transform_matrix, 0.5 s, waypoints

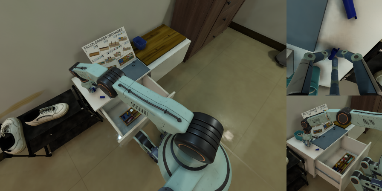R 690 149 271, 8 -1 -100, 12 99 0, 16, tips 0 -18 147, 11 8 146, -13 9 147. Base. Camera 72 167 1048, 34 -32 -89, -68 -73 0
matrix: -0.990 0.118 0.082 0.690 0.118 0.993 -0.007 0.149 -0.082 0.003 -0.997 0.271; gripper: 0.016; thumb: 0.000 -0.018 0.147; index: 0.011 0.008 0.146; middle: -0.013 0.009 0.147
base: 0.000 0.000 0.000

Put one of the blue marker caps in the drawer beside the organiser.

matrix: -1.000 0.019 -0.024 0.615 0.019 1.000 -0.003 0.143 0.024 -0.003 -1.000 0.303; gripper: 0.001; thumb: 0.000 -0.008 0.143; index: 0.009 0.002 0.143; middle: -0.005 -0.002 0.141
